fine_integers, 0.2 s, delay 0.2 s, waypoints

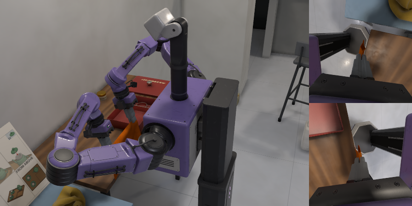R 299 -73 927, -29 0 -96, -96 0 29, 2. L 299 147 926, -30 0 -96, 96 0 -30, 2. Base. Camera -323 1054 1803, 35 -77 -53, -92 -38 -5
29935,-7279,92654,20643,-20595,-3122,225,29853,14712,92639,-20565,-20636,3115,230,0,0,0

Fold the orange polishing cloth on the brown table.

29685,-7302,92576,20555,-20507,-3244,0,29629,14735,92587,-20482,-20551,3248,0,2,0,-3
